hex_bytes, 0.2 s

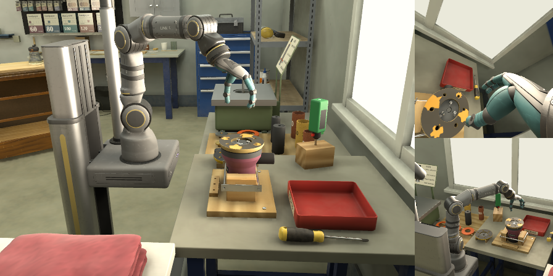R 79 239 936, 3 100 -2, 76 -4 -65, 64, tips 13 1 104, 17 78 105, 3 78 106. Base. Camera 521, -1 34 94, 100 2 0

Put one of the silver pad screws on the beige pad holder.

7FB7F08EC800800800325800800800800800800800800800800800800
